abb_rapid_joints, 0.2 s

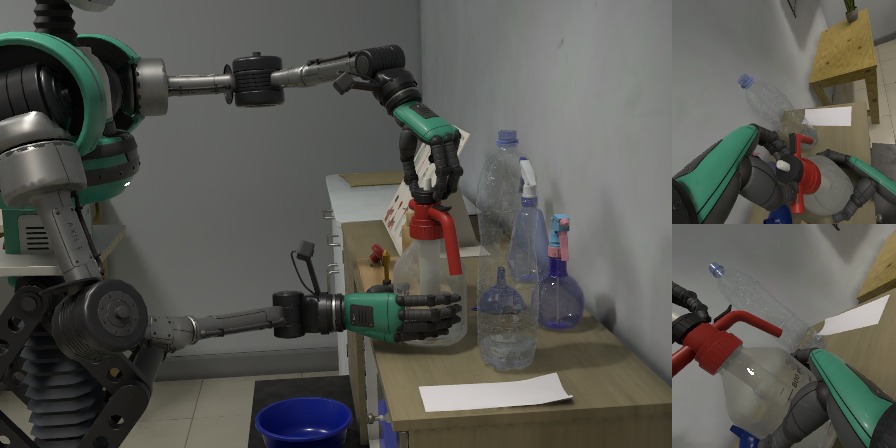R joints 16 19 -48 86 105 52 10, 566 -75 932, 87 49 0, 49 -87 2, 96, tips 15 -15 120, 21 108 122, 4 107 124, -12 106 122, -27 104 102. L joints 91 17 -83 74 82 -59 8, 570 -72 1098, 1 -1 -100, -64 77 -1, 35, tips 15 -21 124, 23 -72 125, 7 -71 125, -10 -43 56, -22 -41 51. Torso joints 340. Base. Camera 363 -1371 1331, 5 98 -21, 100 -6 -5
T_ROB_R: MoveAbsJ [15.7,18.7,-48.5,85.8,105.0,51.9,10.4], vmax, fine, tool0;
T_ROB_R: g_MoveTo 96.0;
T_ROB_R: Set_thumb [14.7,-15.5,120.4];
T_ROB_R: Set_index [21.4,108.2,121.9];
T_ROB_R: Set_middle [4.5,107.4,123.6];
T_ROB_R: Set_ring [-12.5,106.3,121.8];
T_ROB_R: Set_little [-27.5,104.0,102.4];
T_ROB_L: MoveAbsJ [90.8,16.6,-82.8,73.9,81.8,-58.7,7.7], vmax, fine, tool0;
T_ROB_L: g_MoveTo 35.2;
T_ROB_L: Set_thumb [14.8,-21.5,124.2];
T_ROB_L: Set_index [23.4,-72.3,125.4];
T_ROB_L: Set_middle [6.6,-71.1,125.2];
T_ROB_L: Set_ring [-9.9,-42.9,56.2];
T_ROB_L: Set_little [-21.9,-41.3,51.2];
Set_torso [339.8];
Set_base [0.0,0.0,0.0];

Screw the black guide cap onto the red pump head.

T_ROB_R: MoveAbsJ [15.6,18.8,-48.3,86.1,105.6,51.7,10.2], vmax, fine, tool0;
T_ROB_R: g_MoveTo 93.3;
T_ROB_R: Set_thumb [14.7,-5.5,122.4];
T_ROB_R: Set_index [21.3,102.1,123.9];
T_ROB_R: Set_middle [4.0,105.6,123.8];
T_ROB_R: Set_ring [-12.4,101.3,122.9];
T_ROB_R: Set_little [-27.6,102.8,102.9];
T_ROB_L: MoveAbsJ [88.0,13.9,-77.6,65.4,92.8,-62.5,-19.1], vmax, fine, tool0;
T_ROB_L: g_MoveTo 19.8;
T_ROB_L: Set_thumb [14.8,-32.5,122.2];
T_ROB_L: Set_index [22.4,-63.9,124.0];
T_ROB_L: Set_middle [5.9,-64.4,123.6];
T_ROB_L: Set_ring [-10.0,-43.1,56.0];
T_ROB_L: Set_little [-21.6,-41.3,51.2];
